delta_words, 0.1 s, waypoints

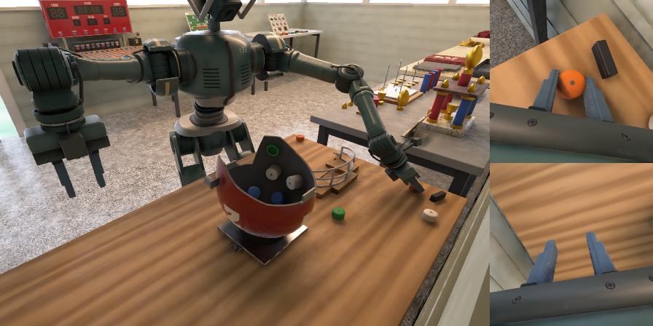R -298 300 425, -1 100 0, 78 0 62, 41. L 566 533 750, 71 71 -2, -1 -1 -100, 34. Base. Camera 556, 0 51 86, 100 0 0

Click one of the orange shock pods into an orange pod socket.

R away 1 tipaway 0 L left 2 up 14 near 1 cw 1 tipleft 1 close 34 B500500501
